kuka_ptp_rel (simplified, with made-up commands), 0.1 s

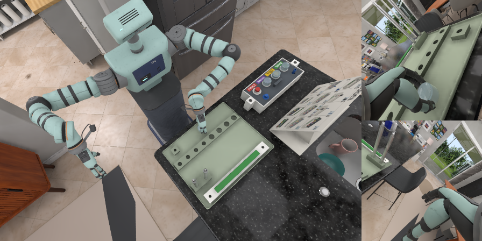R joints 113 116 -88 116 -113 85 -169, 415 -440 1189, 0 0 -100, 98 -18 0, 81, tips 13 -10 103, 18 89 104, 3 90 105. L joints 86 48 -86 116 67 -78 104, 474 47 943, 0 0 -100, -96 30 0, 37, tips 13 -11 105, 20 -62 106, 5 -61 105. Torso joints 269. Base. Camera 795 -179 1904, -41 15 -90, 59 80 -13

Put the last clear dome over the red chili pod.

L: GRIP(21.3)
L: SET_thumb({thumb_x 0.2, thumb_y 1.3, thumb_z -0.1})
L: SET_middle({middle_x 0.0, middle_y -1.5, middle_z 0.1})
